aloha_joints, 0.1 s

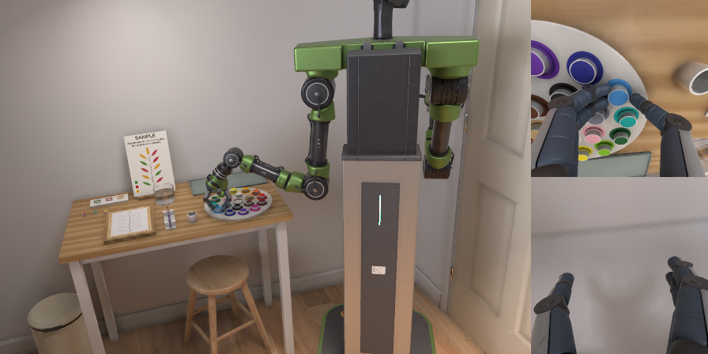R joints 0 15 138 0 -110 0, 618 -222 1156, 99 0 -13, 13 0 99, 126, tips 0 -75 146, 12 74 147, -12 74 147. L joints 91 -3 118 -8 -72 -162, 67 653 836, 6 9 -99, -31 95 7, 27, tips 0 23 145, 12 -20 145, -12 -23 147. Torso joints 576. Base. Camera -1658 30 1746, 89 21 -40, 20 -98 -7
[1.588, -0.047, 2.060, -0.148, -1.259, -2.827, 0.22, 0.000, 0.023, 0.145, 0.012, -0.020, 0.145, -0.012, -0.023, 0.147, 0.002, 0.267, 2.406, 0.001, -1.925, 0.002, 1.00, 0.000, -0.075, 0.146, 0.012, 0.074, 0.147, -0.012, 0.074, 0.147, 0.576, 0.000, 0.000, 0.000]

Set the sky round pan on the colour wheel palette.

[1.580, -0.003, 2.055, -0.158, -1.359, -2.841, 0.24, 0.000, 0.023, 0.145, 0.012, -0.024, 0.146, -0.012, -0.023, 0.147, 0.002, 0.267, 2.406, 0.001, -1.925, 0.003, 1.00, 0.000, -0.075, 0.146, 0.012, 0.074, 0.147, -0.012, 0.074, 0.147, 0.576, 0.000, 0.000, 0.000]
